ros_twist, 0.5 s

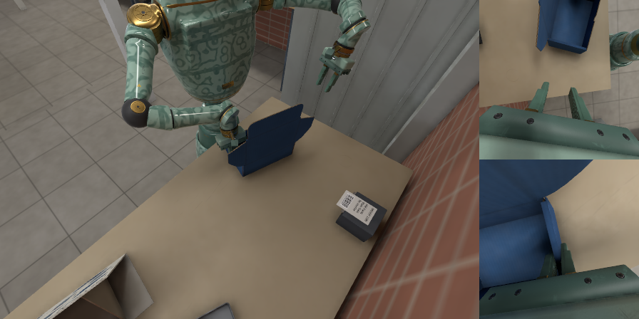R 405 -131 53, 21 -1 -98, -8 -100 0, 9. L 449 251 271, -2 -26 -96, -100 7 1, 39. Base. Camera 916 -412 836, -50 30 -81, 54 84 -2

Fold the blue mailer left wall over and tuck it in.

right_twist: {linear: {x: 0.000, y: 0.000, z: 0.000}, angular: {x: 0.00, y: 0.00, z: 0.00}}
right_gripper: {position: 0.000}
left_twist: {linear: {x: 0.001, y: 0.000, z: -0.001}, angular: {x: 0.00, y: 0.00, z: 0.00}}
left_gripper: {position: 0.039}
cmd_vel: {linear: {x: 0.002, y: -0.081}, angular: {z: 0.260}}
